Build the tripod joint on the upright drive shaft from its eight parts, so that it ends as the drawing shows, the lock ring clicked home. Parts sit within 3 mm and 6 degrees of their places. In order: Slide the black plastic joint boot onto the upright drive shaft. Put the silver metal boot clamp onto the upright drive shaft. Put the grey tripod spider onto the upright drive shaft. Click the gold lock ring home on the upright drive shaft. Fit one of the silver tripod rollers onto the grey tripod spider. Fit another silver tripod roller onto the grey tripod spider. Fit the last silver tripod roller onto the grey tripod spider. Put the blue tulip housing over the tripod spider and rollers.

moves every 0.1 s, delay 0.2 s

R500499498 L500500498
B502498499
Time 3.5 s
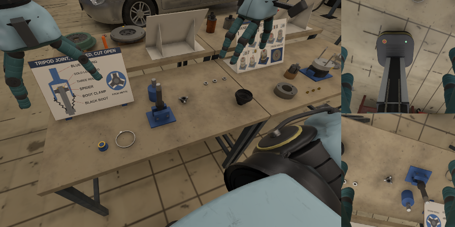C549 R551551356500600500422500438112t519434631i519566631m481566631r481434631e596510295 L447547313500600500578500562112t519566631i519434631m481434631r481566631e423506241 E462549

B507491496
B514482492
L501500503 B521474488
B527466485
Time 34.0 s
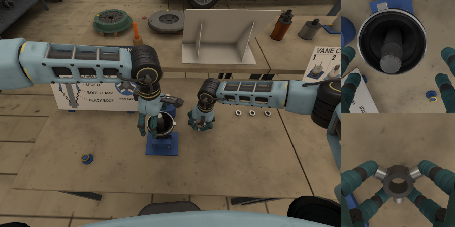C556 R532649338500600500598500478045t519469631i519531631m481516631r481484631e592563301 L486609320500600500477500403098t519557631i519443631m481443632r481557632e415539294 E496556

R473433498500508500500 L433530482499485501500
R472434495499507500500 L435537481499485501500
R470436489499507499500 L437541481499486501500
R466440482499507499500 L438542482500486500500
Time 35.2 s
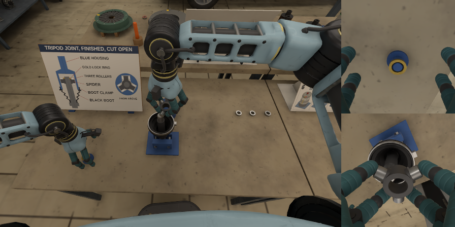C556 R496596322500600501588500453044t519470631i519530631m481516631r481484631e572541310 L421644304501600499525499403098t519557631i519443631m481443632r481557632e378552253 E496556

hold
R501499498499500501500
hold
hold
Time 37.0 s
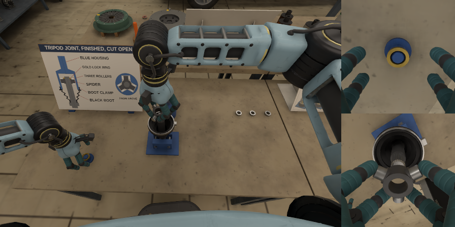C556 R493599320499600498587500451044t519470631i519530631m481516631r481484631e569542311 L415649303500600500528500404069t519542631i519457631m481456631r481545631e377553250 E496556

R502516500 L501504499t500488500i500512500m500512500r500489500
R501518499 L501504499t500488500i500512500m500512500r500488500
R501518499 L501504500t500493500i500512500m500513500r500488500
R501514499 L501504500t500495500i500506500m500506500r500488500
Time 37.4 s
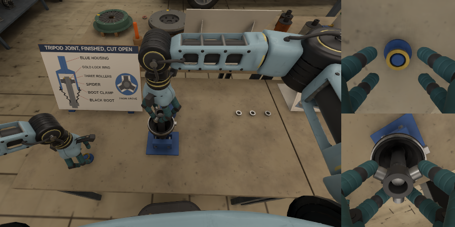C556 R494604322499600498587500451044t519470631i519530631m481516631r481484631e570545311 L415651303500600500528500404041t519527631i519470631m481469631r481533632e378553251 E496556

R502508499 L501503499t500496500i500506500m500506500r500494500
R501503499 L501503499t500499499i500502499m500503499r500498499
L501504499t500495499i500508498m500509498r500494498
L501504499t500499500i500501500m500502500r500498500
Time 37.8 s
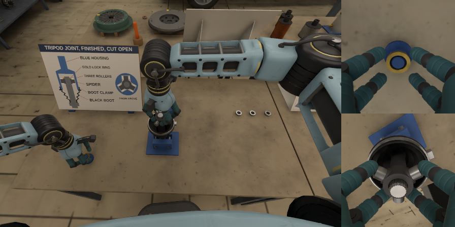C556 R493609322499600498587500451044t519470631i519530631m481516631r481484631e570548311 L415652303500600500528500404027t519521631i519478631m481478632r481522632e378554252 E496556

L501505499t500496500i500505499m500505499r500493499
L501505499t500501501i500498501m500498501r500500501
L501504499r500501500
L501502499
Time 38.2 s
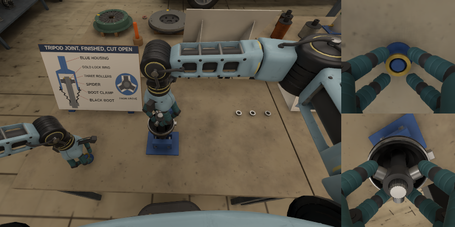C556 R493609322499600498587500451044t519470631i519530631m481516631r481484631e570548311 L415654303500600500528500404018t519517631i519483630m481483631r481517631e378554253 E496556

Lt500501500
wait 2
R501500499t500503499i500494499m500494498r500507497 Lt500495500i500505500m500506500r500496500
Rt499500500i500499500m500501500r500499500
Rt500498500i500502500m500502500r500498500 Lt500495500i500505500r500496500
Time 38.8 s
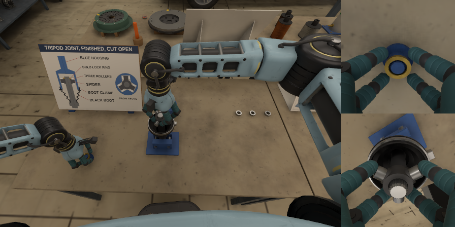C556 R493609322499600498587500451044t519470631i519530631m481516631r481484631e570548311 L415655303500600500528500404022t519519631i519481631m481481631r481519631e378555253 E496556

Rt500496500i500504500m500504500r500496500 Lt500495500i500505500m500506500r500496500
Rt500489500i500510500m500517500r500484500 Lt500495500i500505500m500506500r500496500
Rt500486500i500515500m500523500r500475499 Lt500499500i500505500m500501500r500496500
Rt500493500i500509500m500519500r500480499 Li500500499r500495500
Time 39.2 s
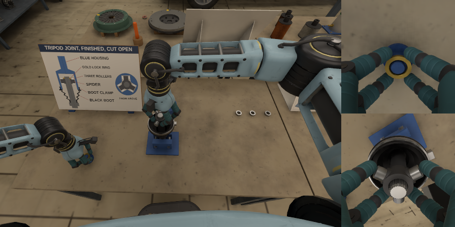C556 R493609322499600498587500451048t519468631i519532631m481518631r481482631e570548311 L415655303500600500528500404011t519513631i519486631m481487631r481515631e378555253 E496556

Rt500500501i500501500r500488499 Lt500496498i500504498m500506498r500497499
Rt500503500m500504500r500496500 Lt500493497i500507496m500510496r500494497
Li500508497
R502499500
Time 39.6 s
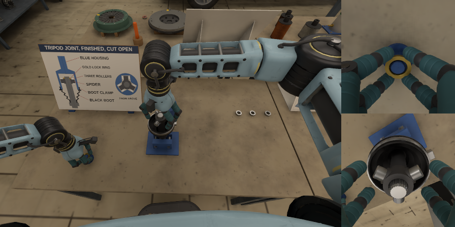C556 R493609322499600498587500451070t519457631i519543631m481538631r481462631e570548311 L415655303500600500528500404009t519513632i519488631m481487632r481512631e378555253 E496556

L501497499
R502495499 L502494499t499496499
R502488499 L502489500
R506481503500501500500 L507482501500501500500
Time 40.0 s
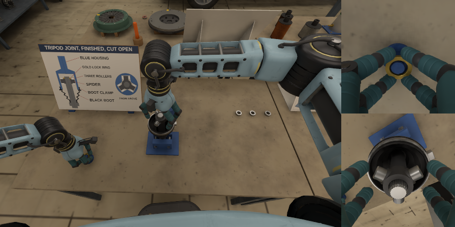C556 R494609322499600498587500451065t519460631i519540631m481540631r481460631e570548311 L415655303500600500528500404005t519510630i519489630m481490631r481512630e378555253 E496556

R514476510 L516474502
R528478519500502500500 L528466504499502500500
R542486527500504500500 L540459508500504500500e506489519
R554499530500505500500 L549455510500505500500
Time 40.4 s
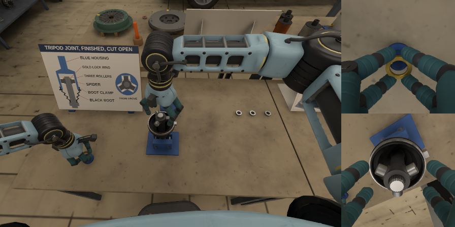C556 R495604323499600498587500450064t519460631i519540631m481540631r481460631e572545311 L417650303500600500527500404005t519511631i519490630m481490631r481512630e378553252 E496556

R560513529501505500500 L553454512500505500500
R563524525501505499500 L554453512499505500500
R563531521501505499500 L554453513499506500500
R562536517501505499500 L554453512499506500500
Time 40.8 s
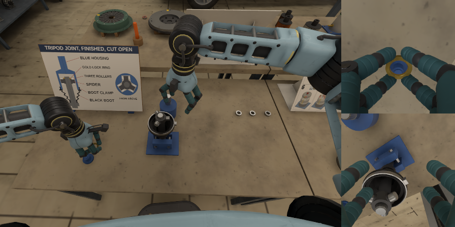C556 R512602334498600498584501446064t519460631i519540631m481540631r481460631e584545307 L433635307500600500522500403005t519511631i519490630m481490631r481512630e380550259 E496556

R562539515501505499500 L554454513500506500500
R561541514501505499500 L555454513500506500500e533479539
R560542513501505499500 L555455513500506500500e536479537
R559543514501505499500 L556457513500507499500e541479535
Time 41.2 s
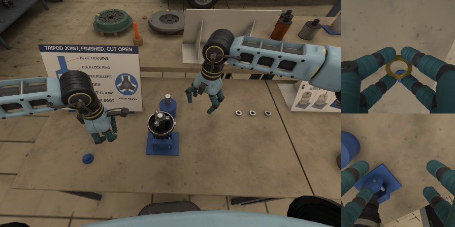C556 R533614341498600499581500441064t519460631i519540631m481540631r481460631e598550300 L451618312500600500515500401005t519511631i519490630m481490631r481512630e388544273 E496556

R557544515501505499500 L558461513500507499500
R556545516501504499500 L560469512500507499500
R555545518501505500500 L560479511500506499500
R554544519501505500500e501513496 L553490508500505499500
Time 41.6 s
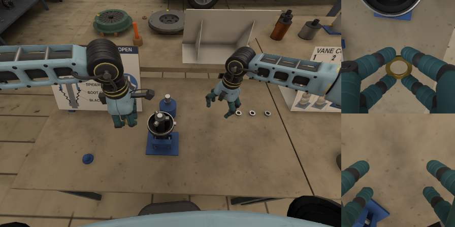C556 R554630347499600499577500436064t519460631i519540631m481540631r481460631e606555294 L471603317500600499507499400005t519511631i519490630m481490631r481512630e402537286 E496556

R552542520501504499500e495513501 L541499505
R544535518501503499500 L525503502501502499500
R532526514502502499500 L511503500
R519516509
